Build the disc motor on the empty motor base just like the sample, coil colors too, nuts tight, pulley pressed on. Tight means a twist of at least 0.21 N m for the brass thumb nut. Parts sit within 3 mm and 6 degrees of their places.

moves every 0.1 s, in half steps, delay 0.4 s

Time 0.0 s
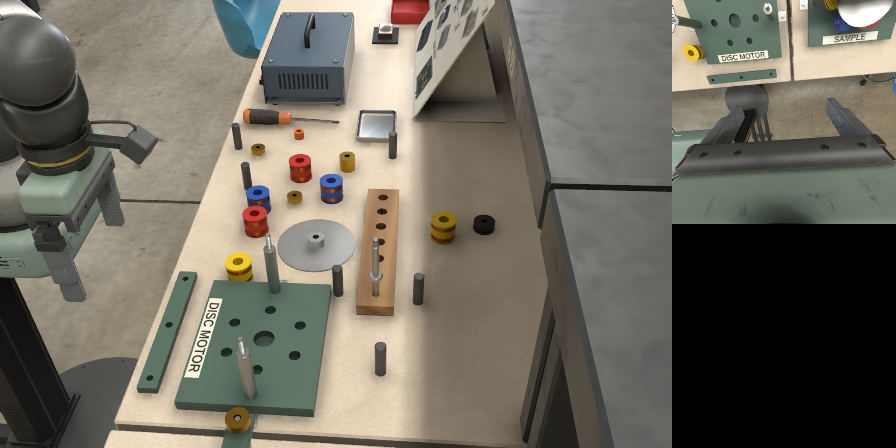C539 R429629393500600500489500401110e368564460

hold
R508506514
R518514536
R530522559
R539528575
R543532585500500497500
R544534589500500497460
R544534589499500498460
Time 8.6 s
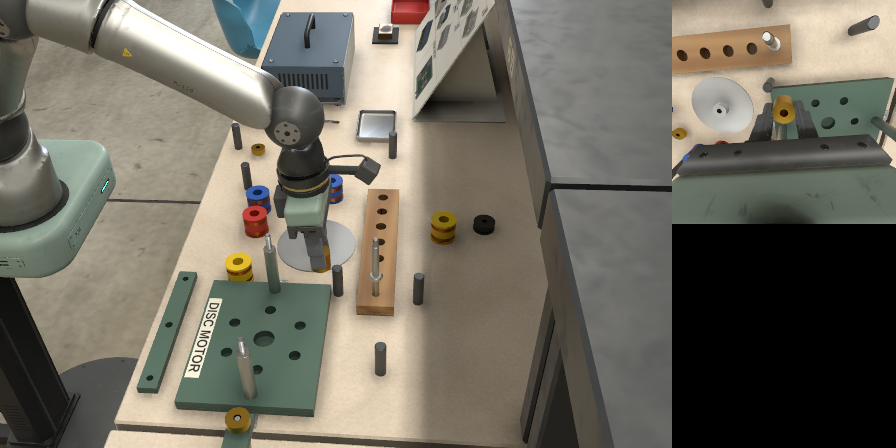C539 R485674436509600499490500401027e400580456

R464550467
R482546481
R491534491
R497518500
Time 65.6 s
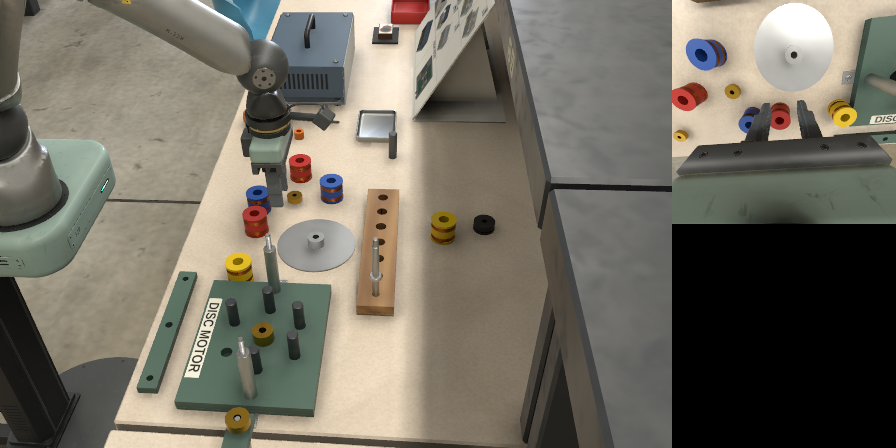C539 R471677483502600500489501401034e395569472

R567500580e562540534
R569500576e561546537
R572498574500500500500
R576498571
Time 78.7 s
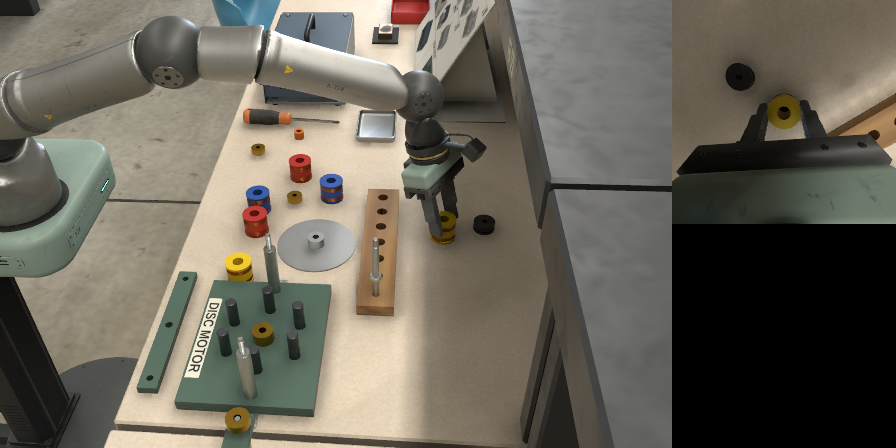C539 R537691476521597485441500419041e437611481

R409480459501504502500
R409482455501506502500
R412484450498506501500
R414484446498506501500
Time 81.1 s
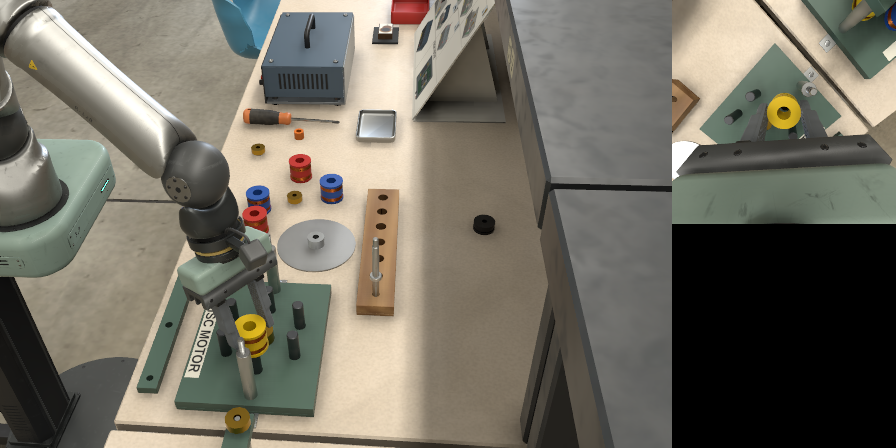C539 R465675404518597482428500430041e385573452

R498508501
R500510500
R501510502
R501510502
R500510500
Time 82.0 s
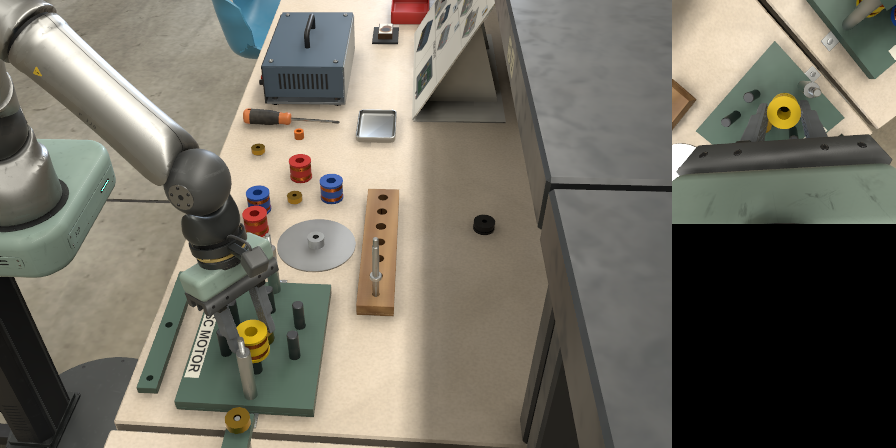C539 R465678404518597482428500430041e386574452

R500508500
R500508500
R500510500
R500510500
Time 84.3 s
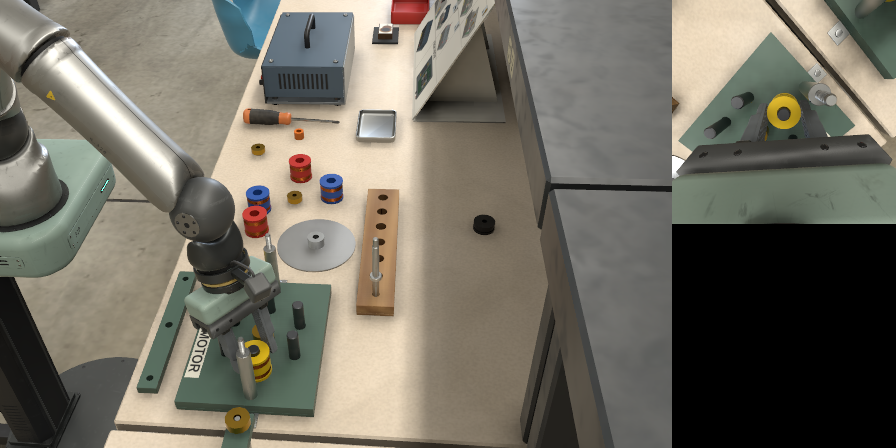C539 R465687404518597482428500430046e390577449

R500476500
R505460506
R516456523501498502500
R531460544502496503500
R548466567502494503500
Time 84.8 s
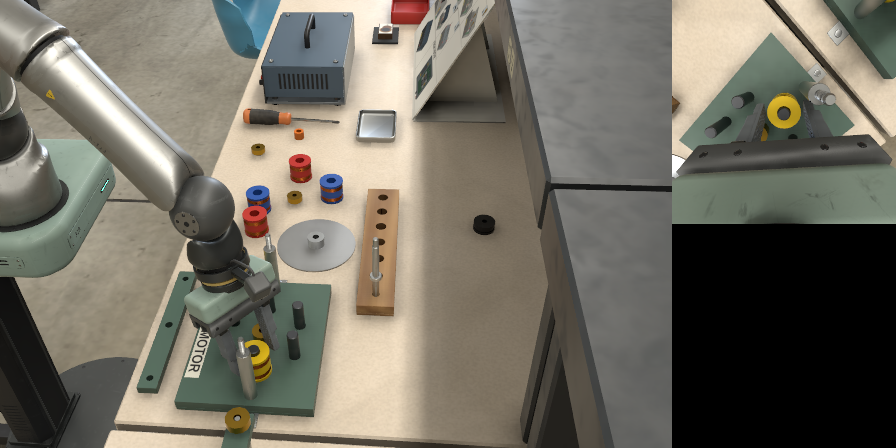C539 R465686404518597482428500430049e389577449

R556470581502492503500
R559472586503492505500
R556474588506492505511
R551476591506492505500e527504520
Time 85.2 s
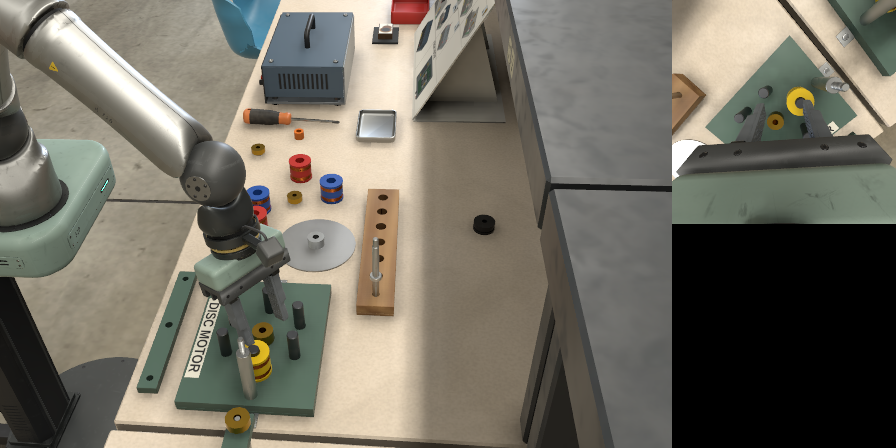C539 R470677411517597483430500429049e389574454

R548474594503490505500e525504521
R544474596503490505500
R538476598506490505500
R531474598506490505500
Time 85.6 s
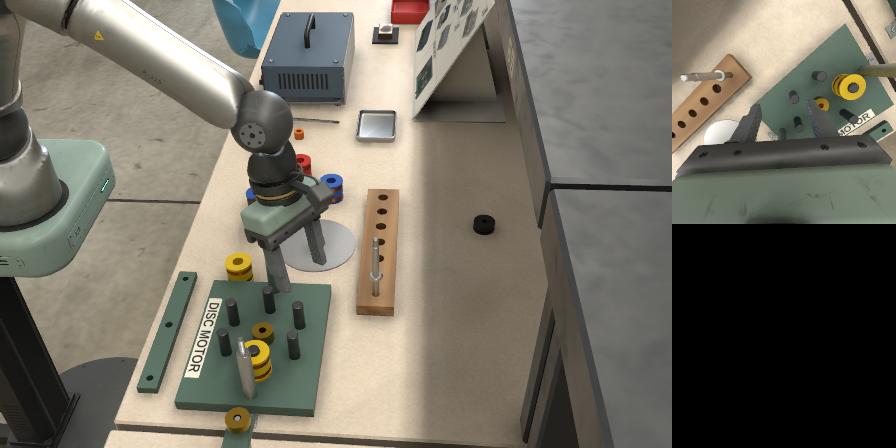C539 R482671430515598487434500425060e395574460

R525474600505488506500
R516474604505488506500
R507474603505490506500
R499476604505490506500
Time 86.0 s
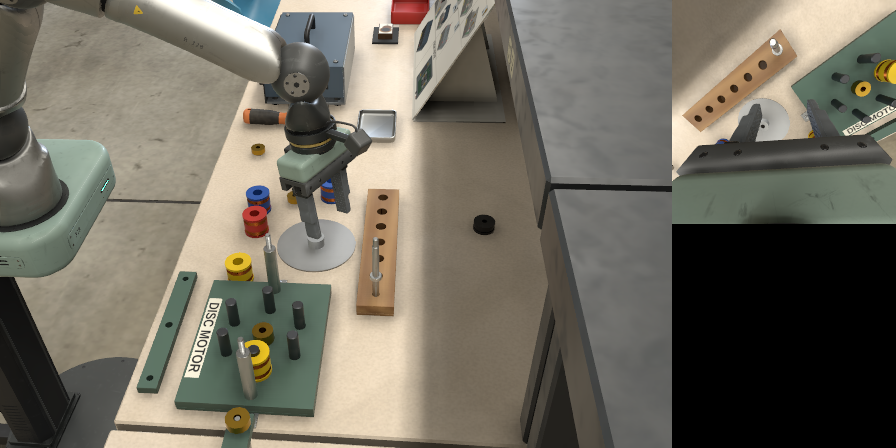C539 R491665452511599492440500420060e400574466

R493484606505490506500e504494526
R487496605503492505500e506496525
R486518597503492505500
R487546585502492506500
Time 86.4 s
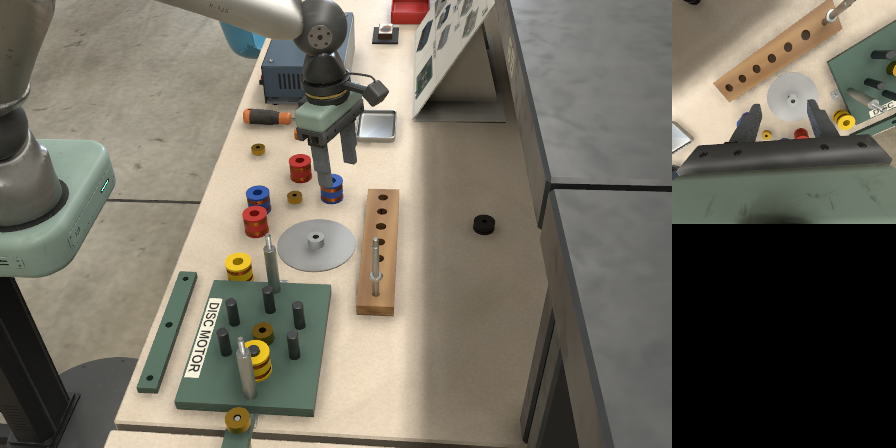C539 R494659475507600496447500415060e404573473

R492570567502492506500
R494590546503494505500
R495592528
R498574511
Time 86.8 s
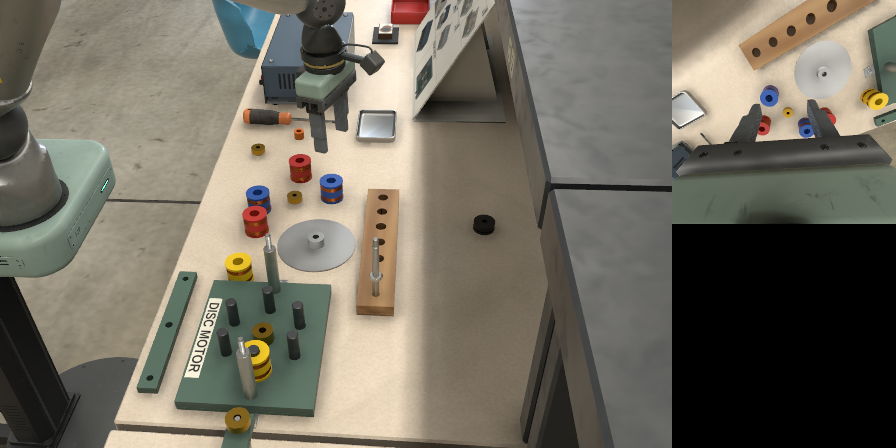C539 R491661497503600499453500412060e405573480

R499550506
R500522500
hold
R500500500500498500500
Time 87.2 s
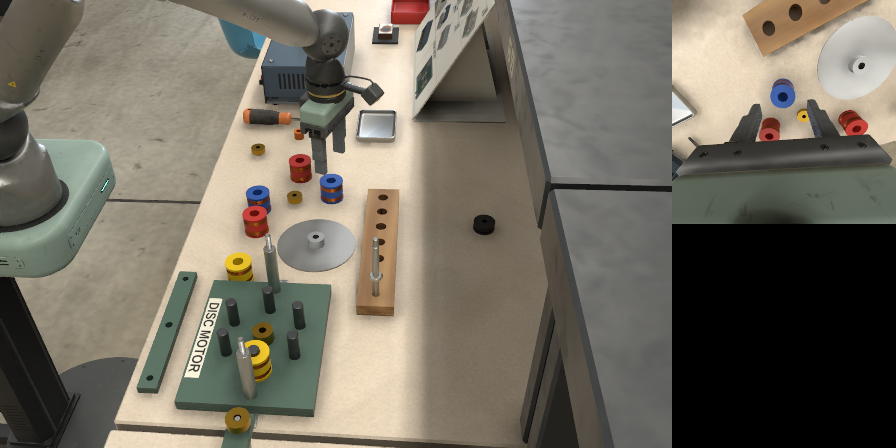C539 R490680506500600500456500410060e413578482

hold
hold
R500520500
R500538500e516516491
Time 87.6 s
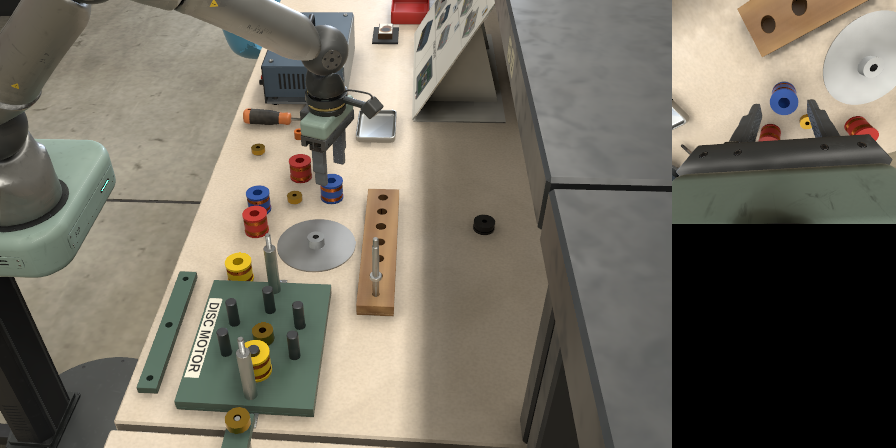C539 R490684506500600500456500410060e415580482

R500540500
R500530500
R500516500
hold
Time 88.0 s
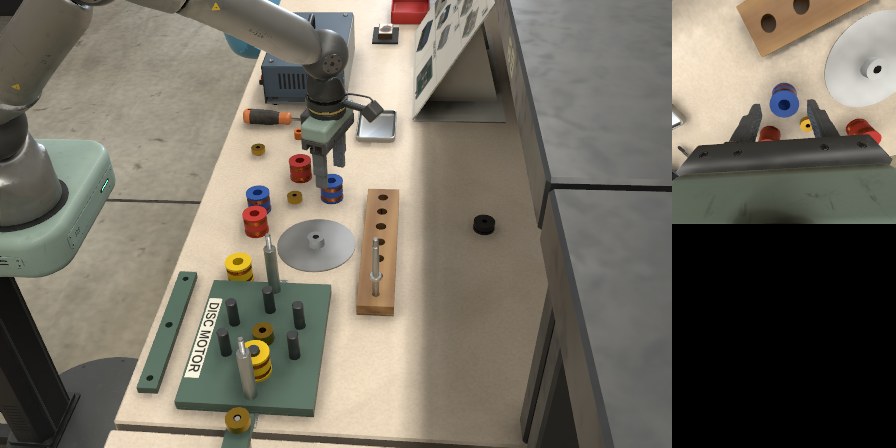C539 R490687506500600500456500410060e416581482

R500500500
R500500500500500500460
R500500500500500500460
R500500500500500500460
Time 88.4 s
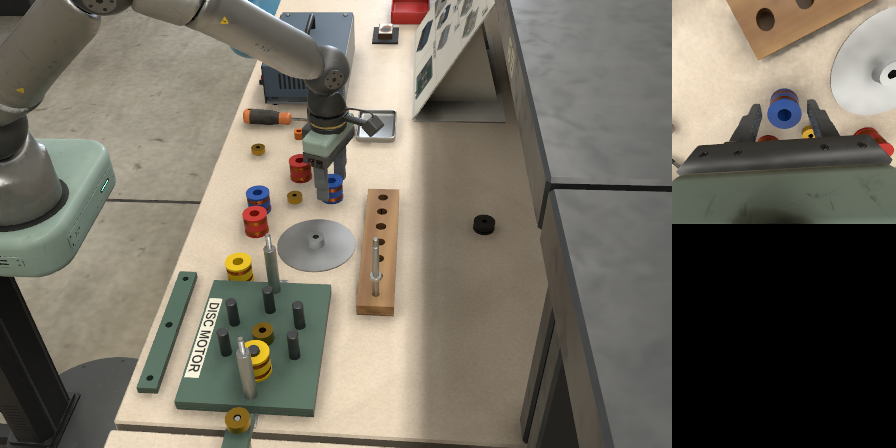C539 R490693506500600500456500410060e419584481

R500500500500500500490
R500500500500500500490
R500500500500500500490
hold
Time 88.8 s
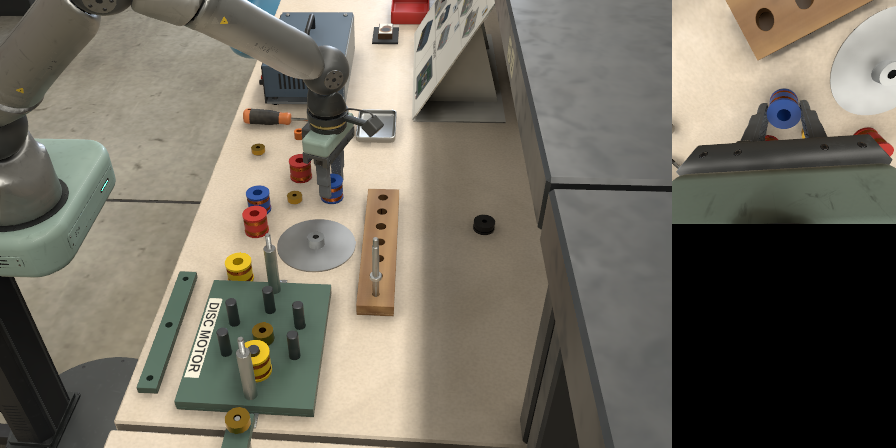C539 R490693506500600500456500410040e419584481

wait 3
R498484494
R498468484
R495462455
R491466425
R486472409
R486476404
R487478403e470492458
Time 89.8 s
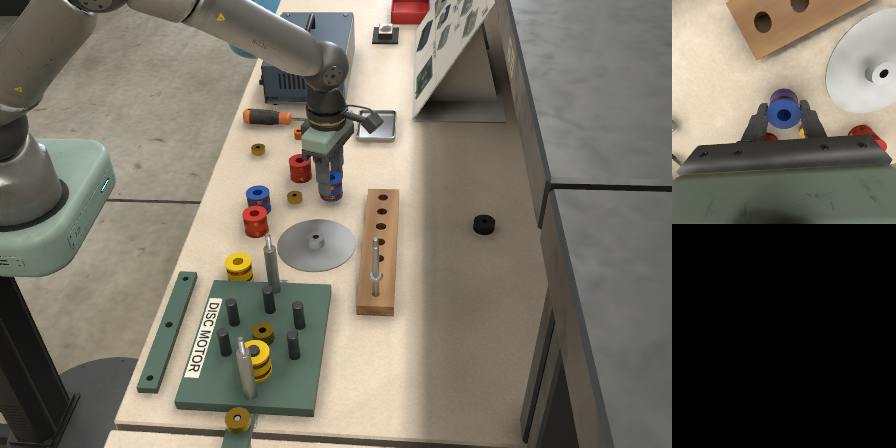C539 R490689505500600500456500410040e417582481

R486478402
R486478402
R487478403
R489478402
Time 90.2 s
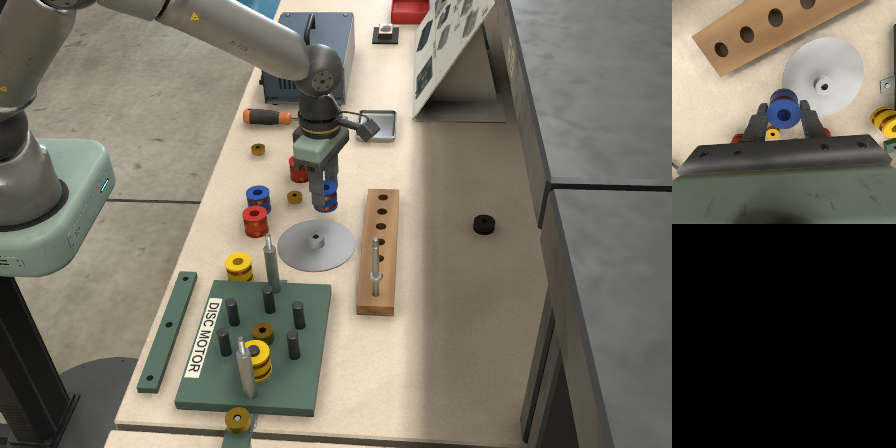C539 R487683486500600500457500410040e410578473

R486478402
R486478402e479506461
R486480402
R486480402
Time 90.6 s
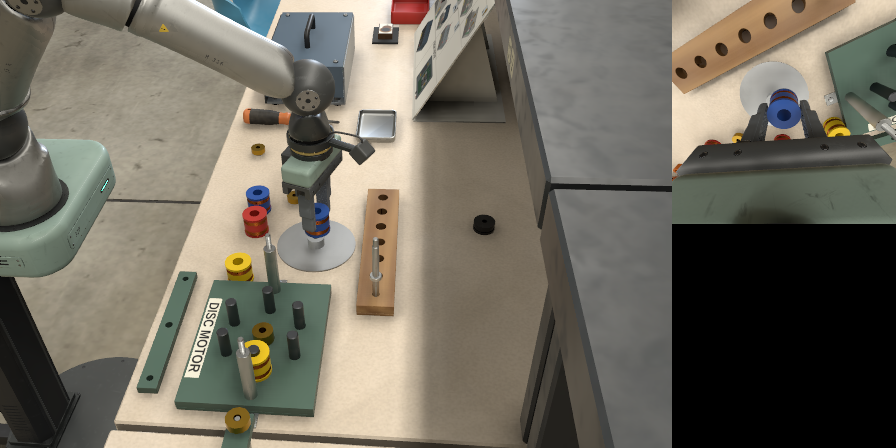C539 R484678464500600500457500410040e404577465

R487478403
R488480401
R486488402
R488504415
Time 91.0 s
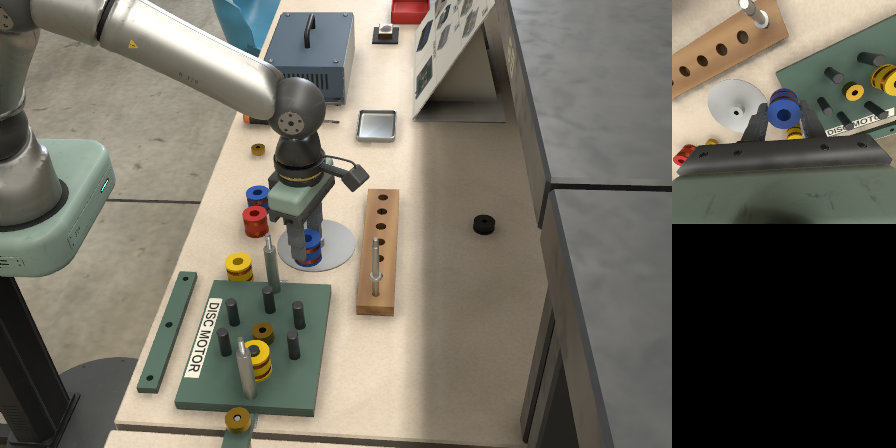C539 R481674443500600500456500410040e400579457

R491518433
R494526457e500524473
R498526480
R499514496
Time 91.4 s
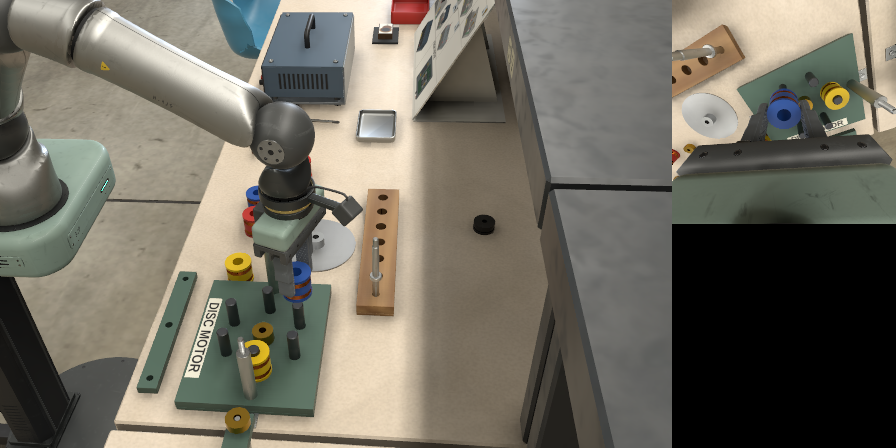C539 R478670421500600500457500410040e398582450

R500504500
hold
hold
hold
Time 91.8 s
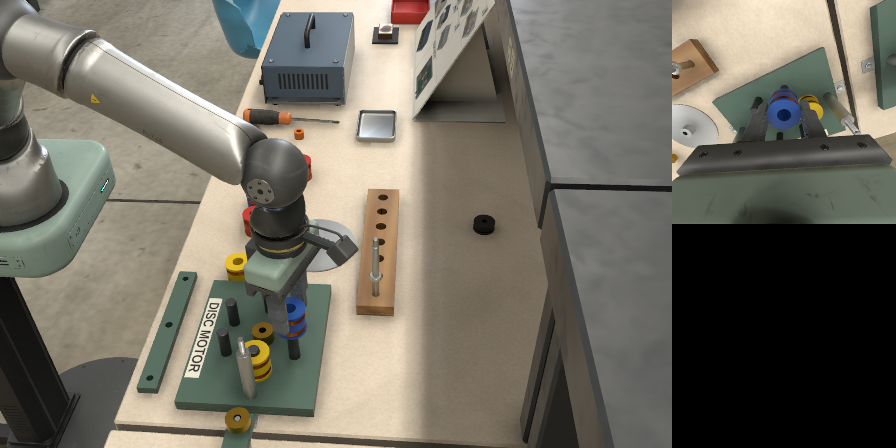C539 R477675410500600500456500410040e398587444

R500502500
R500508500
R500510500
R500510500
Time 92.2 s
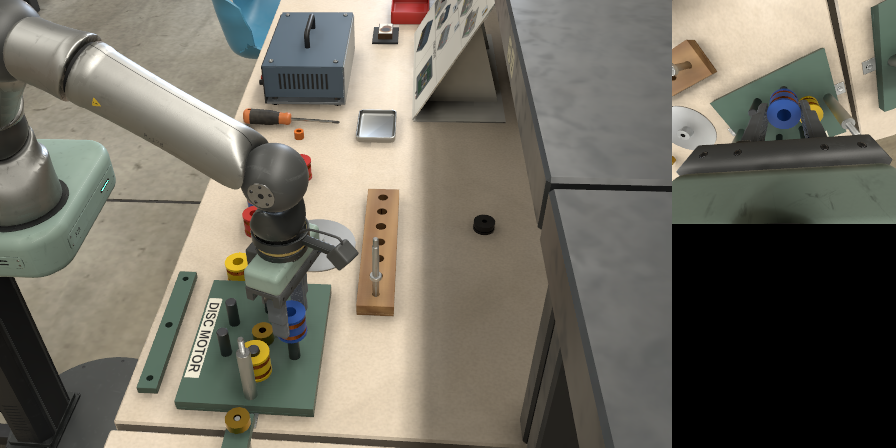C539 R477676410500600500456500410040e398587444

R500510500
R500510500
R500510500
R500510500
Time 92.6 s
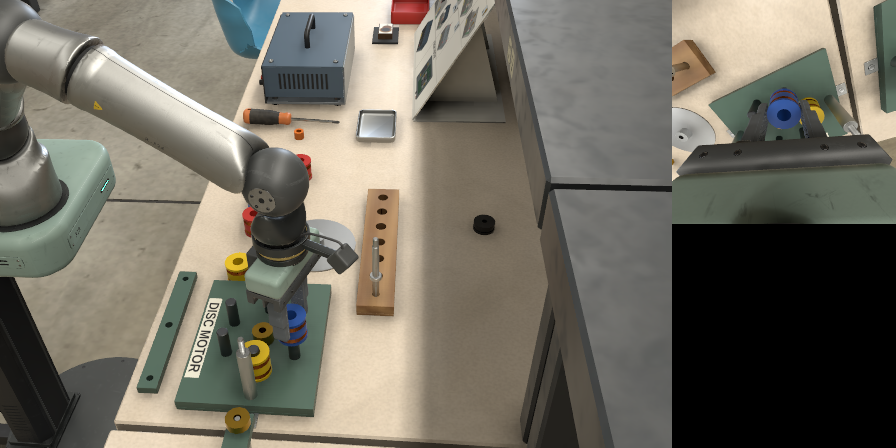C539 R477677410500600500456500410040e399588443

R500510500
R498510501
R498510501
R500510500
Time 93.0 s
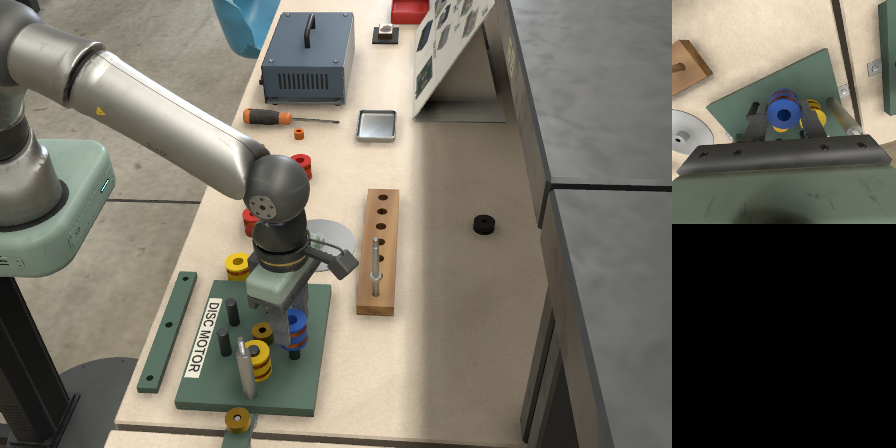C539 R477680410500600500456500410040e399589443

R500510500
R500508500
R500508500
R500510500
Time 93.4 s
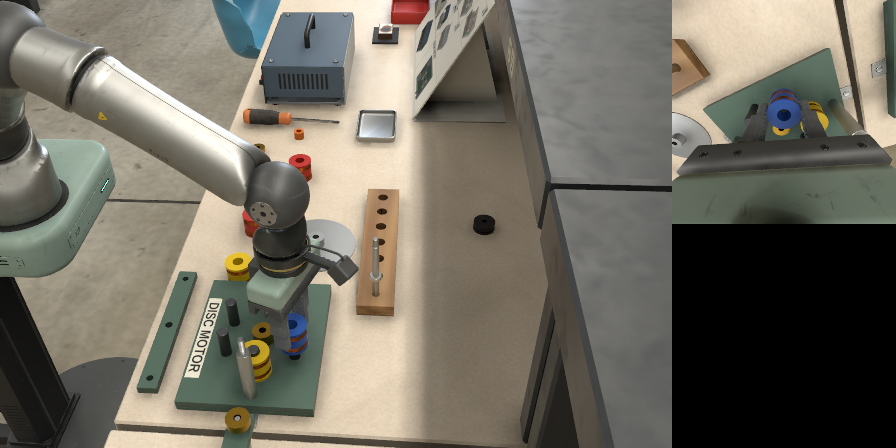C539 R477682410500600500456500410040e400589443

R500510500
R500510500
R500510500
R500510500
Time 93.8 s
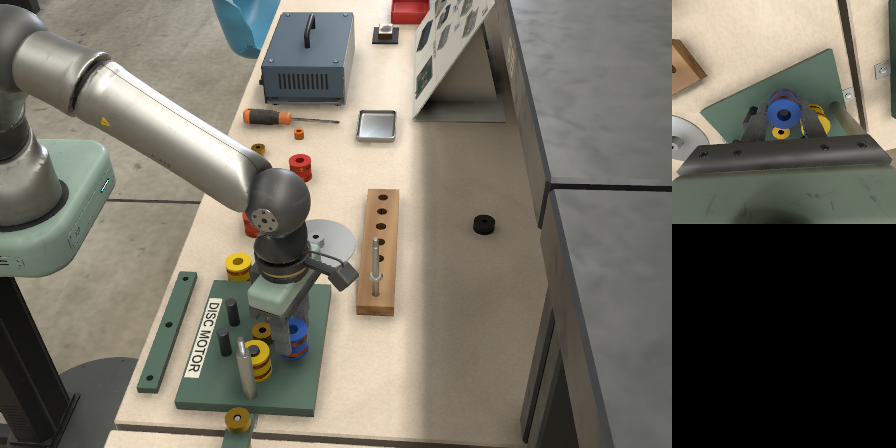C539 R477685410500600500456500410040e400590442

R500508500
R500508500
hold
R501502502
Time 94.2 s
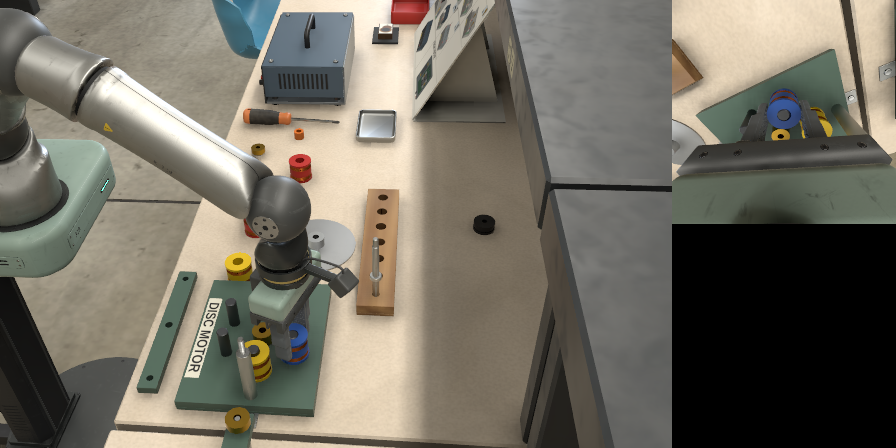C539 R477687410500600500456500410040e401591442

hold
hold
R500500500
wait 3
R500500500500500500510
R500500500500500500509
hold
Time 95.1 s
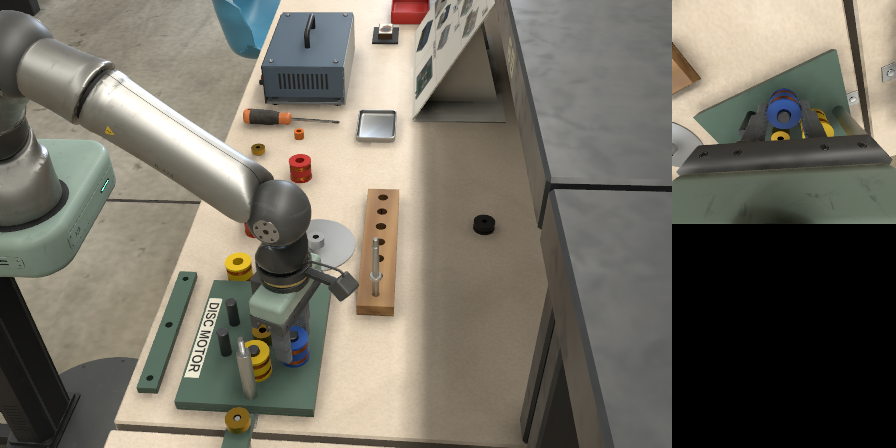C539 R477688410500600500457500410040e401592442

hold
R500492500
R500476500
R502458506
R507448520
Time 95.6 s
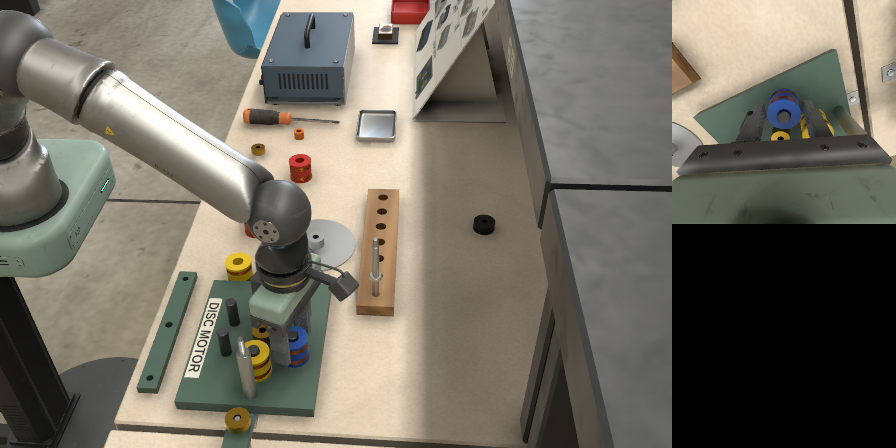C539 R477688410500600500457500410049e401592442

R516452540
R527468569
R534482592
R536494602
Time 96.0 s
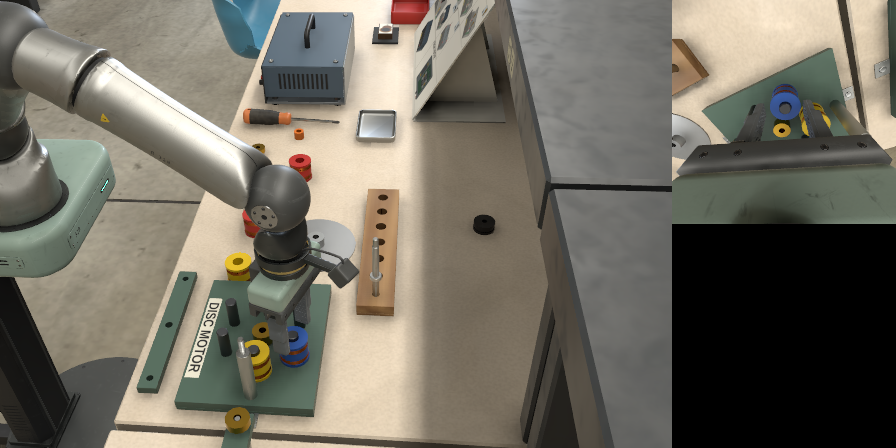C539 R477682411500600500456500410049e400590443

R535502603500500500510e522492534
R529506605
R523506607
R518506610
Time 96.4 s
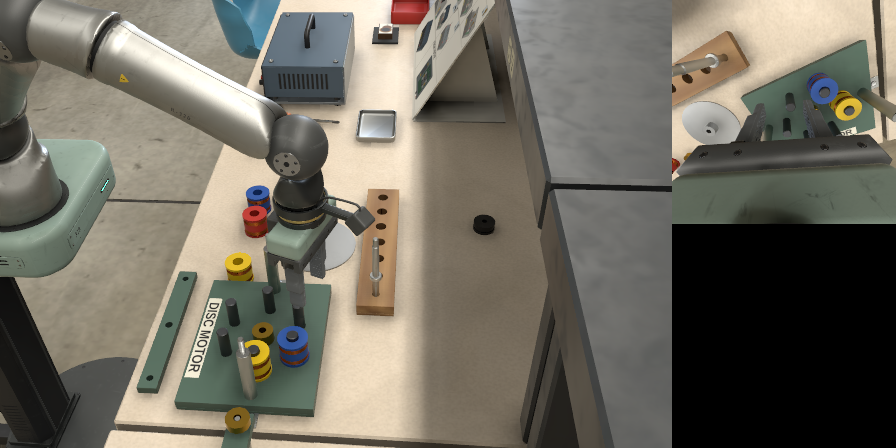C539 R484675428500600500457500410049e402585450

R509506609
R502506609
R498504610e505486538
R489506609
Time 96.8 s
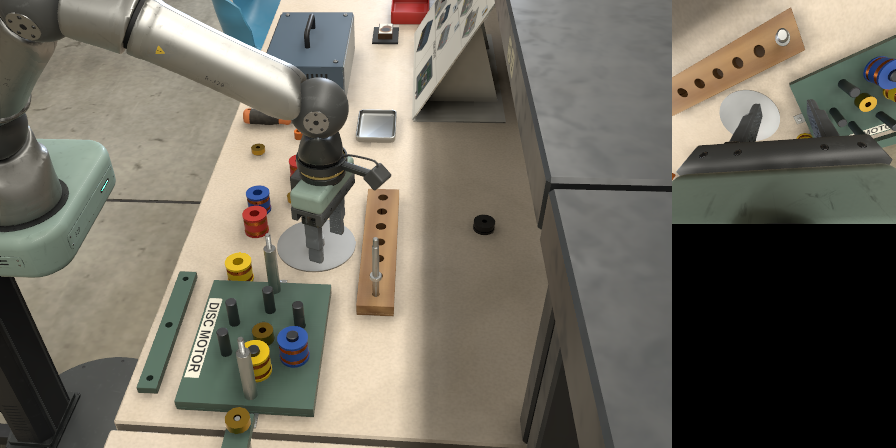C539 R490676451500600500456500410059e407582459

R484506608
R479506608
R474506607
R469504604
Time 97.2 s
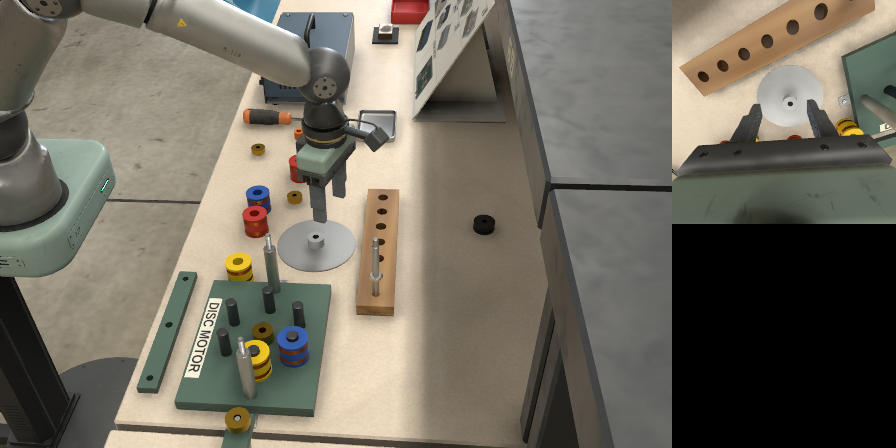C539 R490678476500600500456500410059e409579469

R466506603e495488538
R462508601e496490535
R465514589
R474522563
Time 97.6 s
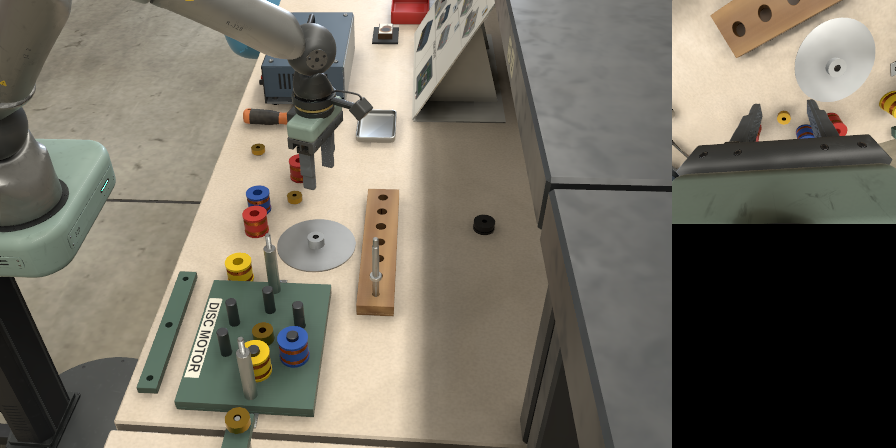C539 R485679500500600500456500410059e409575479

R486522535
R495512513
R498504504
hold
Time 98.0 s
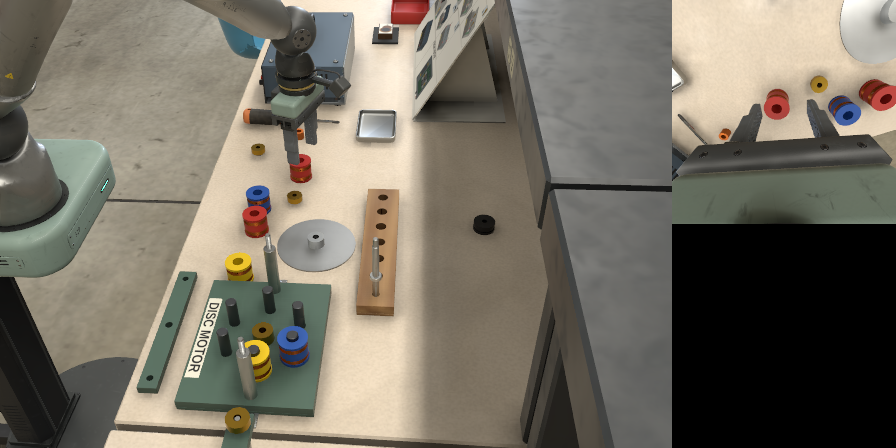C539 R477682520500600500457500410059e408573487

hold
R500520500
R500540500
R500542500
R500530500
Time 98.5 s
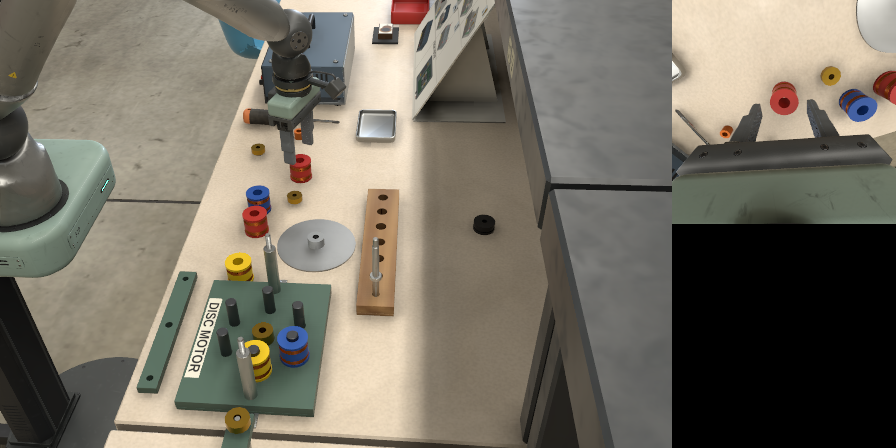C539 R476684523500600500456500410059e409574490

R500516500
hold
hold
R500498500502502499460
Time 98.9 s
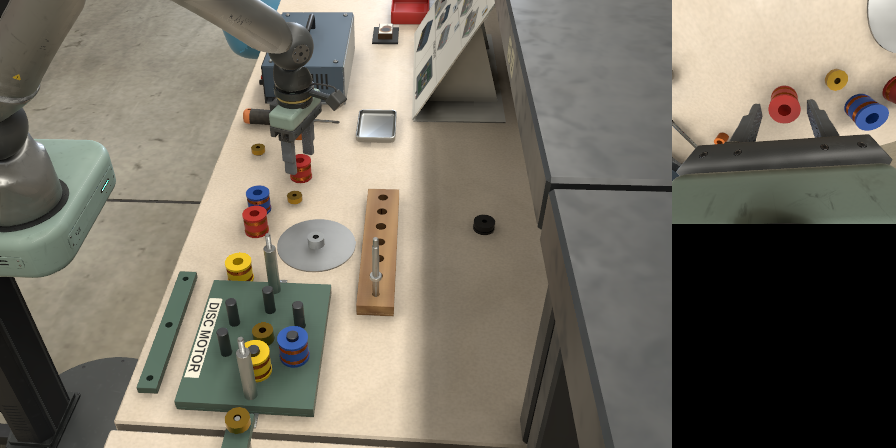C539 R476691523500600500457500410059e413576490

R500500500502502499460
R500500500500500500460
R500500500500498500490
R500500500500500500490
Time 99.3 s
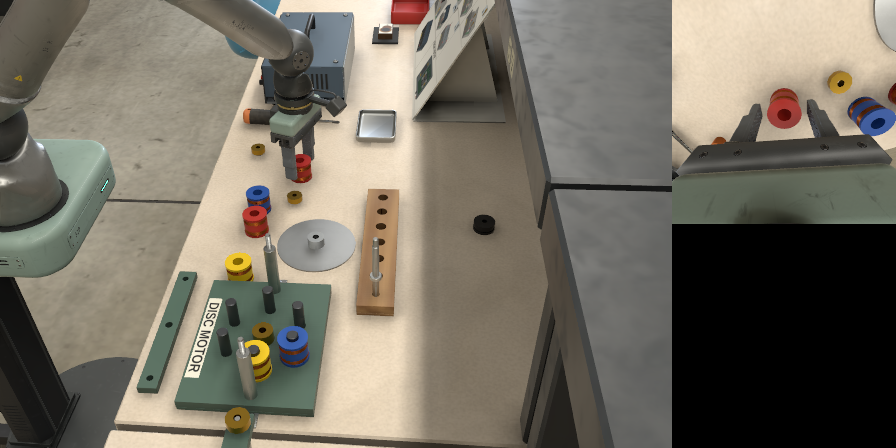C539 R476693523500600500457500410059e414577490

R500500500500500500490
hold
hold
hold
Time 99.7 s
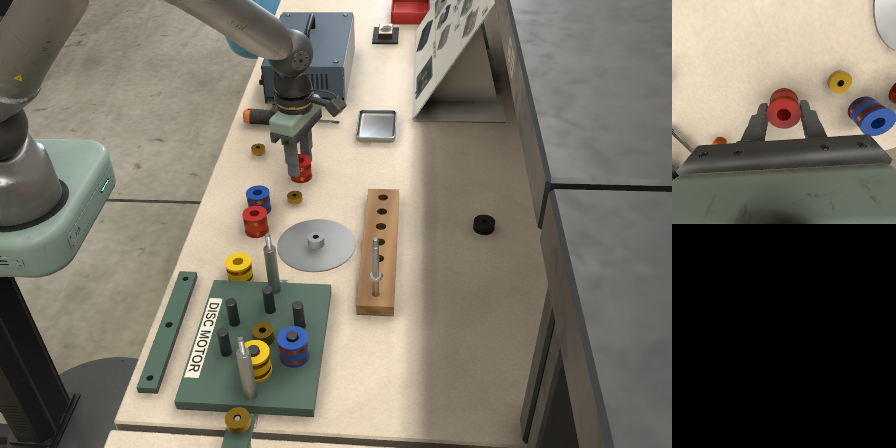C539 R476693523500600500456500410040e413577490

hold
R502480496
R505462489500502500500
R514452465500504500500
R526452440500506500500
R533462419500508500500
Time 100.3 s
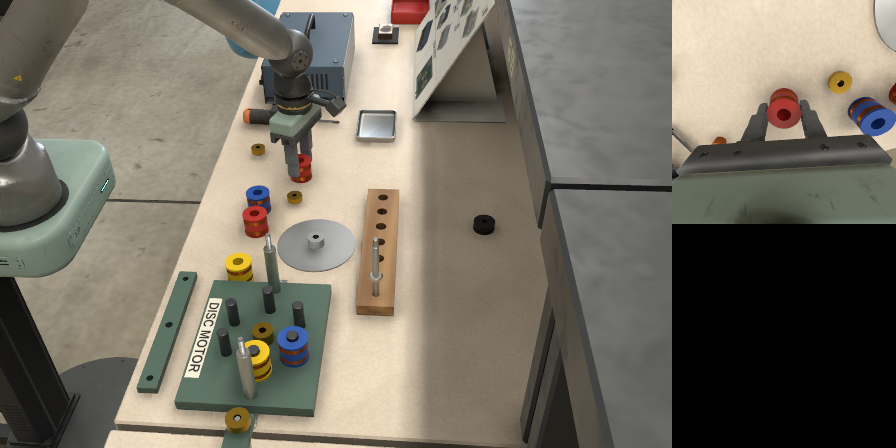C539 R475692523500600500456500410040e413577490

R538476409500508500500e501508460
R539486403500510500500e506514457
R534488399500510500500e505514459
R525488401500510500500e500512463
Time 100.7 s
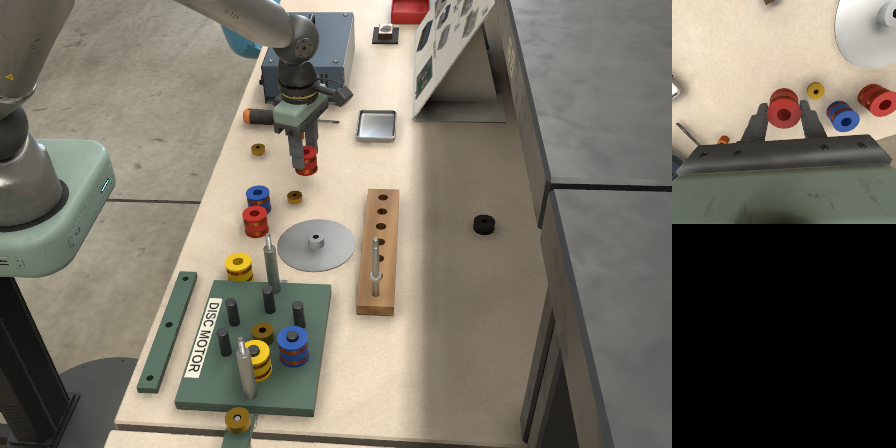C539 R480682514501600501453501412040e409574487

R520488397500512500500e498510462
R511488396499512498500e493508463
R504488396499512498500e490508463
R496488395498512501500
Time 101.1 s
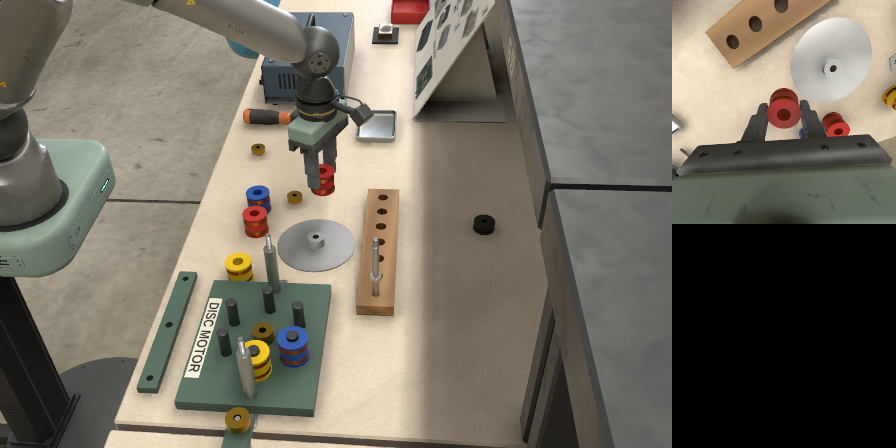C539 R487679492500600501447501415040e410576478

R491488395498512501500
R485488397500512500500
R479488399500510500500
R474488398500510500500
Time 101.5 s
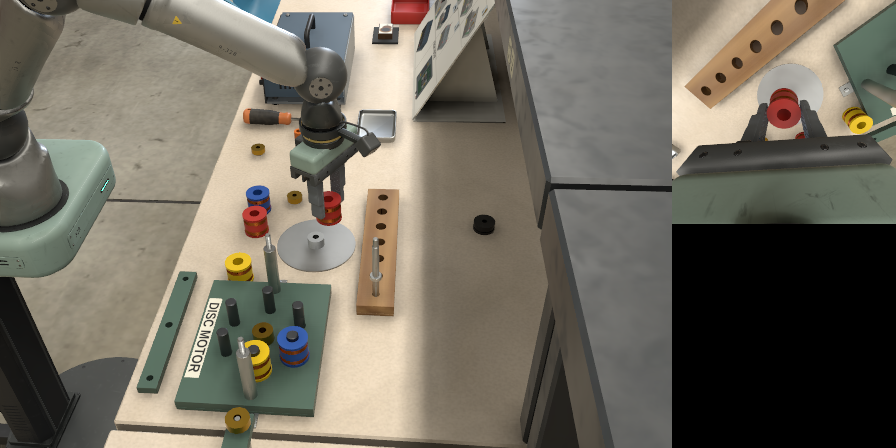C539 R489676469500600500439501421040e408578469

R470490401500510500500
R471494408500508500500e479506464
R472500419500506500500e482508464
R479508444
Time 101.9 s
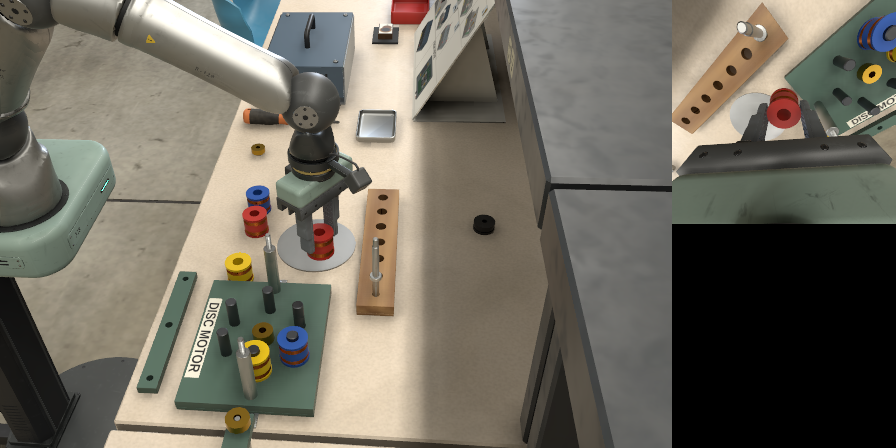C539 R486674446500600500433500426040e405579462

R488516469498502501500
R496512488
hold
hold
